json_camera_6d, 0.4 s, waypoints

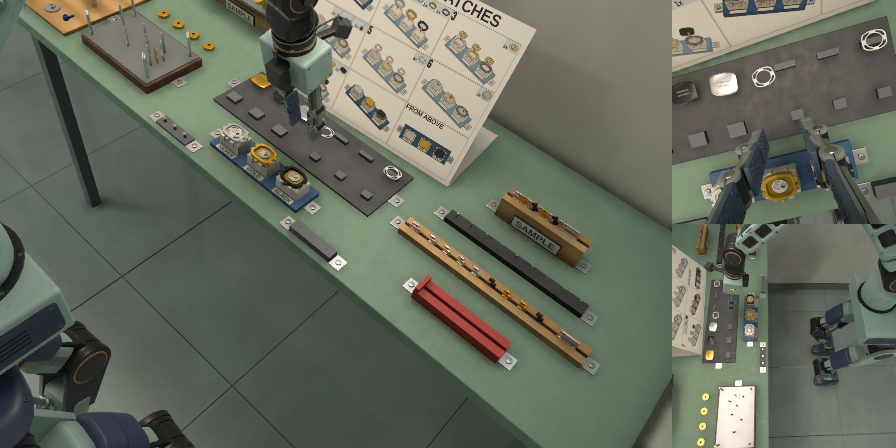R -54 -176 1031, 3 49 87, 74 58 -35, 39. Base. Camera 1616, 11 -62 -78
{"arm": {"position": [-0.054, -0.176, 1.031], "rotation": [0.673, -0.655, 0.343, 0.739, 0.577, -0.349], "gripper": 0.039}, "base": [0.000, 0.000, 0.000]}

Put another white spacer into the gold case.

{"arm": {"position": [0.089, -0.132, 1.048], "rotation": [0.674, -0.656, 0.339, 0.738, 0.576, -0.351], "gripper": 0.039}, "base": [0.000, 0.000, 0.000]}
